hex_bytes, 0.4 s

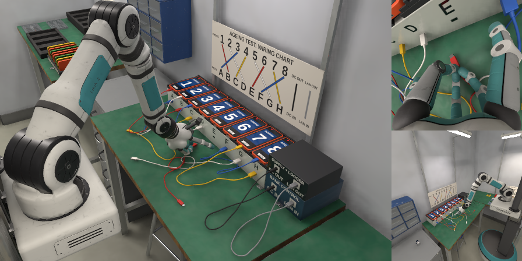R -31 834 1115, 40 77 50, -48 64 -60, 1, tips 0 -7 144, 90 -29 144, 8 6 144, -6 6 144, -90 -29 144. Base. Camera 861, -1 57 82, 100 1 0

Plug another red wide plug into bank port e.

8926E87B482C9CDA24FFF8008318148997CE79A7DA7D68208267CF82476C7D4799800800800
